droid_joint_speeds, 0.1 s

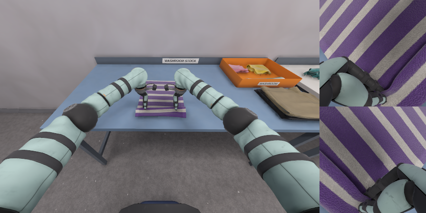R joints 82 24 -46 49 95 -112 73, 625 -96 828, -54 1 -84, 84 -2 -54, 0, tips 13 28 105, 18 41 105, 3 38 105. L joints 85 23 -53 46 99 -108 69, 629 88 829, -54 1 -84, -84 1 54, 0, tips 14 -30 105, 18 -43 106, 3 -41 105. Torso joints 179. Base. Head 0 34. Camera 192 0 1295, 69 0 -73, 0 -100 0

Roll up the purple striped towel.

[-0.16, 0.17, -0.02, 0.53, 0.13, -0.17, 0.36, 1.00, 0.000, 0.000, 0.000, 0.000, 0.000, 0.000, 0.000, 0.000, 0.000, -0.14, 0.20, -0.03, 0.56, 0.11, -0.15, 0.37, 1.00, 0.000, 0.000, 0.000, 0.000, 0.000, 0.000, 0.000, 0.000, 0.000, 0.000, 0.051, 0.000, 0.00, 0.00, 0.00]
